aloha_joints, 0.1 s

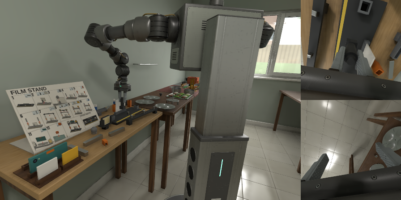R joints 116 30 -116 99 -75 20 157, 544 -250 369, 0 0 -100, 0 100 0, 110. L joints 88 61 -121 109 -59 -11 103, 410 432 132, 0 0 -100, 54 84 0, 27. Torso joints 857. Camera -754 396 417, 96 -14 -23, -13 -99 4
[1.535, 1.067, -2.109, 1.909, -1.034, -0.197, 1.795, 0.24, 2.017, 0.522, -2.017, 1.723, -1.303, 0.347, 2.732, 1.00, 0.857]

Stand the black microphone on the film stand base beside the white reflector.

[1.505, 0.958, -2.079, 1.832, -1.027, -0.172, 1.826, 0.00, 2.017, 0.523, -2.016, 1.725, -1.303, 0.347, 2.733, 1.00, 0.857]
